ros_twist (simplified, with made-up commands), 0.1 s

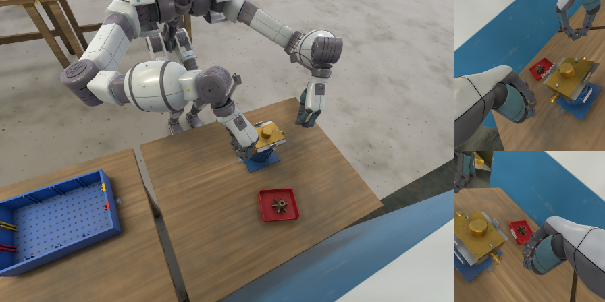R 888 -109 191, 0 1 -100, 95 30 0, 4, tips 21 43 153, 34 68 155, 9 67 154. L 872 181 190, 1 -1 -100, -89 46 -1, 4, tips 21 -44 153, 34 -67 154, 9 -70 154. Base. Camera 1182 -387 823, -41 32 -85, 47 88 10

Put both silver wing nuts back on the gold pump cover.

right_twist: {linear: {x: -0.084, y: 0.188, z: 0.000}, angular: {x: 0.00, y: -0.01, z: 0.05}}
right_gripper: {position: 0.000}
right_thumb: {thumb_x: 0.000, thumb_y: 0.000, thumb_z: 0.000}
right_index: {index_x: 0.000, index_y: 0.000, index_z: 0.000}
right_middle: {middle_x: 0.000, middle_y: 0.000, middle_z: 0.000}
left_twist: {linear: {x: -0.030, y: -0.199, z: 0.004}, angular: {x: -0.01, y: 0.00, z: 0.06}}
left_gripper: {position: 0.000}
left_thumb: {thumb_x: 0.000, thumb_y: 0.000, thumb_z: 0.000}
left_index: {index_x: 0.000, index_y: 0.000, index_z: 0.000}
left_middle: {middle_x: 0.000, middle_y: 0.000, middle_z: 0.000}
cmd_vel: {linear: {x: 0.000, y: 0.000}, angular: {z: 0.00}}
